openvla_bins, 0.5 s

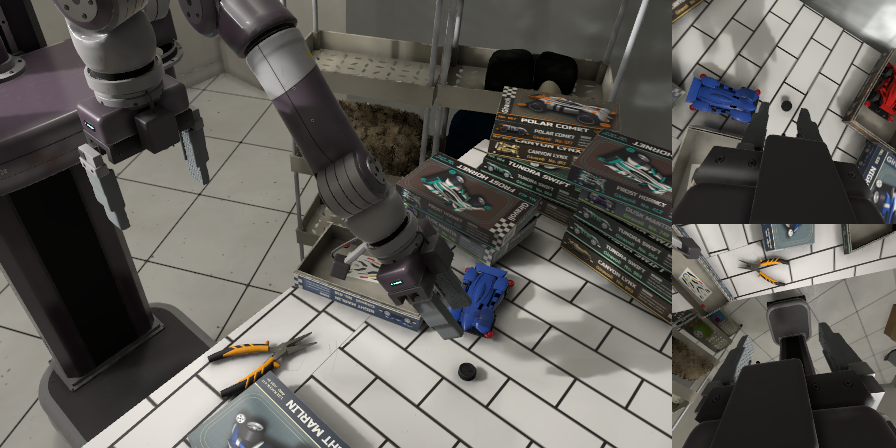R -196 -35 623, 1 75 67, -68 49 -54, 94. L 151 115 720, 59 72 35, -36 63 -69, 42. Camera 670, -1 -74 -67

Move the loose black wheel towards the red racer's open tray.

128 128 128 128 128 128 255 140 149 139 128 128 128 113
